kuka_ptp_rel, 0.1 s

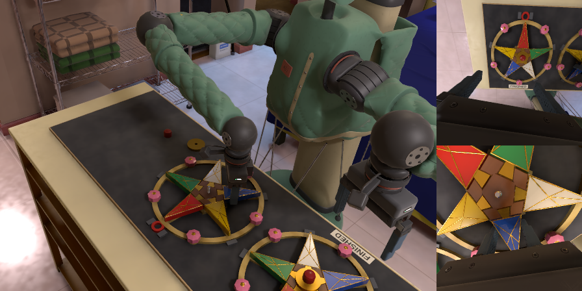R joints 102 -3 -98 95 -79 81 -59, 592 319 35, 0 0 -100, -43 -90 0, 47. L joints 151 86 -123 101 -81 116 -164, 566 699 277, 0 0 -100, 0 -100 0, 110. Torso joints 467. Camera 1062 968 842, -42 -66 -63, -87 49 6

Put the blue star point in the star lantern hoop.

R: PTP_REL {A1 -0.01, A2 0.04, A3 -0.03, A4 0.09, A5 -0.02, A6 0.00, A7 0.07}
R: GRIP(57.9)
